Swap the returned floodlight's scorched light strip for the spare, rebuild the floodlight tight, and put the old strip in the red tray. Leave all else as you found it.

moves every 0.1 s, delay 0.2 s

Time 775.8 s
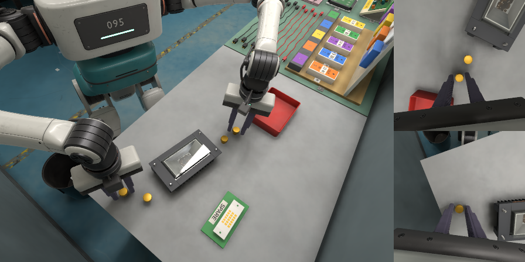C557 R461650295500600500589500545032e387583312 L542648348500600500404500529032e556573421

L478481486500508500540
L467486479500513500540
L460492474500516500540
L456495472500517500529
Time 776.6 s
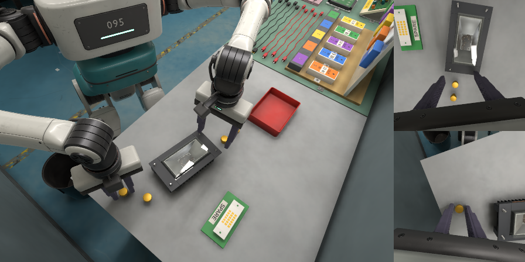C557 R461650295500600500589500545032e387583312 L517637329500600501420499560080e538570399

L472498482500511501500
L482498489500507500500
L492499495499503500500
L498500498
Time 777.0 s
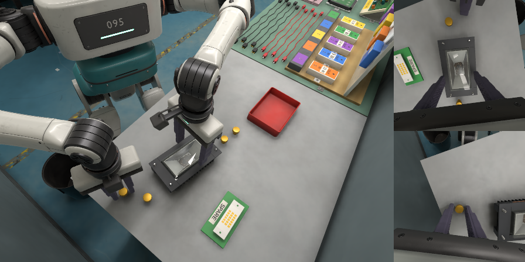C557 R461650295500600500589500545032e387583312 L503635319500600501434499575080e527571389

hold
hold
L500507500
L501514500
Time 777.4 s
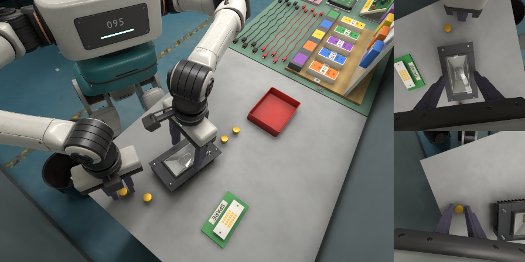C557 R461650295500600500589500545032e387583312 L502635318500600500435500576080e527571389

L501514500
L500510500
hold
hold
